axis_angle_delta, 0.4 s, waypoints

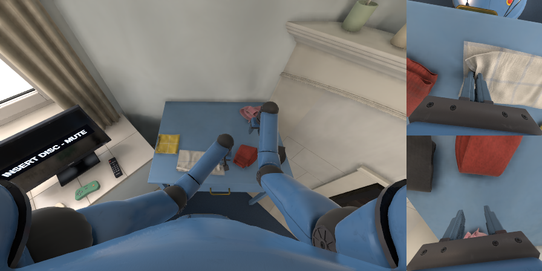R 622 -309 252, 14 0 -99, 1 100 0, 45. L 453 -93 189, 1 3 -100, 7 100 3, 8. Base. Head 0 56. Camera 101 0 988, 56 0 -83, 0 -100 0

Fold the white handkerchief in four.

right position: 0.0 0.0 0.0
left position: 0.0 0.5 -0.2; rotation: 0.06 0.99 -0.08 0.4; gripper: 0.0
base: 0.0 0.0 0.0
head: 0.0 0.6
